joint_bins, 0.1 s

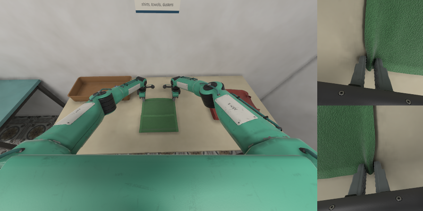R joints 70 2 -120 26 110 -60 -68, 739 -138 815, -3 -1 -100, 100 2 -3, 15. L joints 62 5 -84 29 74 -69 -64, 733 137 815, -4 0 -100, -100 -2 4, 16. Torso joints 804. Base. Head 0 55. Camera 129 1 1584, 57 0 -82, 0 -100 0

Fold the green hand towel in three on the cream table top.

128 127 128 126 128 127 127 28 128 128 128 128 128 128 128 29 128 128 128 128 128 128
